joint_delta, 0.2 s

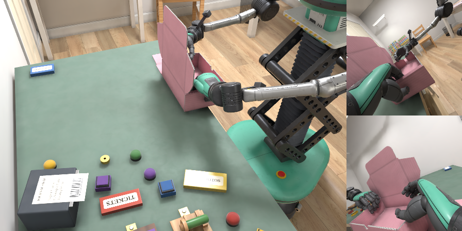R joints 0 14 -3 94 110 -39 -33, 503 -100 878, 23 94 -24, 91 -13 39, 44, tips 18 18 125, 21 76 126, 4 78 125, -11 80 122, -27 82 109. L joints 59 42 -66 70 -51 64 92, 513 113 854, -2 -41 -91, 1 91 -41, 5, tips 15 -38 123, 20 -58 124, 4 -58 124, -13 -59 122, -28 -66 109. Torso joints 275. Base. Camera 886 799 1482, -26 -69 -68, -93 36 0

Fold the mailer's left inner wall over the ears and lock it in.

R502492502484507492488492t498505499i500498499m500499500r499498500l500500500 L526496467523450477553495t506462478i500515494m500506497r501505498l500502500 B500500500
